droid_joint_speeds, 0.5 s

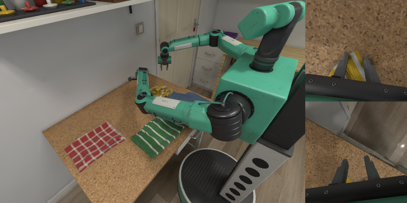R joints 94 35 -103 76 83 -80 94, 731 -279 904, 13 -16 -98, -78 -62 0, 37. L joints 71 2 -77 50 57 -85 83, 756 16 795, 15 11 -98, 60 -80 0, 35. Torso joints 596. Base. Camera 24 658 1555, 51 -55 -66, -76 -65 -4

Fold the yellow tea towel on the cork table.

[0.00, 0.00, 0.00, 0.00, 0.00, 0.00, 0.00, 0.66, 0.03, 0.01, -0.02, -0.11, 0.04, 0.04, -0.07, 0.68, 0.000, 0.000, 0.000, 0.000]
